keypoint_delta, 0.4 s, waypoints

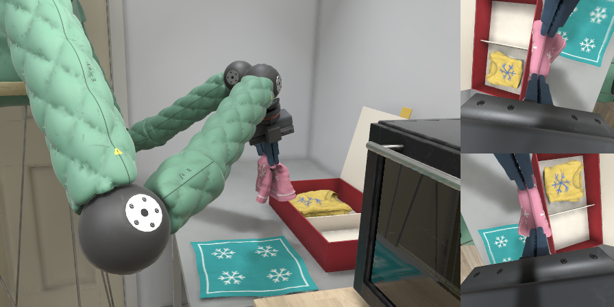R 111 283 989, 19 93 30, 94 -26 21, 2. L 91 284 1081, 31 92 -23, -94 26 -20, 3. Base. Camera 506, 0 26 97, 100 -1 0

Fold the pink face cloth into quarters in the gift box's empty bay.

R541497478506499502514494504 L541496479504500501512496503 B500500500
